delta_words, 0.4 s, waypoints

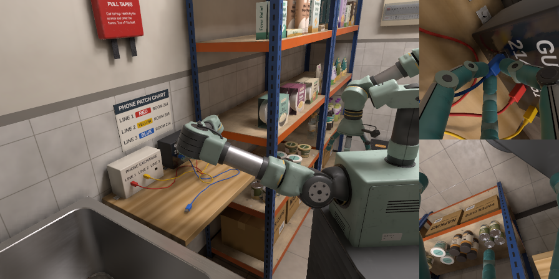R 498 485 933, 0 100 0, -100 0 1, 142, tips 0 -82 147, 71 41 147, -71 41 147. L -146 539 1103, -56 73 40, -59 -69 42, 12, tips 0 23 147, 9 -4 147, -8 -3 147. Base. Camera 600, -2 39 92, 100 6 0

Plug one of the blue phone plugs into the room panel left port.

R right 0 tipaway 0 L left 13 up 2 away 7 tipaway 0 close 12t500501500i489505493m509504494 B500500500
